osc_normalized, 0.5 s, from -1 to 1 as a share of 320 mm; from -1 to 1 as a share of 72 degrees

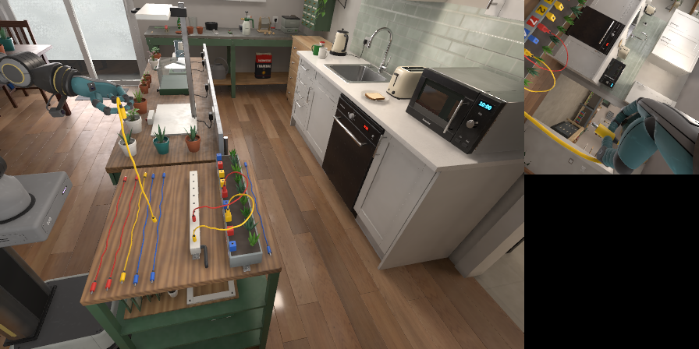R 536 -159 1321, 57 -75 -33, 81 59 4, 2, tips 15 28 90, 16 47 92, 5 37 53. Base. Camera 696 -763 1595, 22 75 -63, 97 -24 6

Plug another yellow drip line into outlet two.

[0.000, 0.000, 0.000, 0.000, 0.000, 0.000, 1.00, 0.000, 0.000, 0.000, 0.000, 0.000, 0.000, 0.000, 0.000, 0.000, 0.000, 0.000, 0.000]
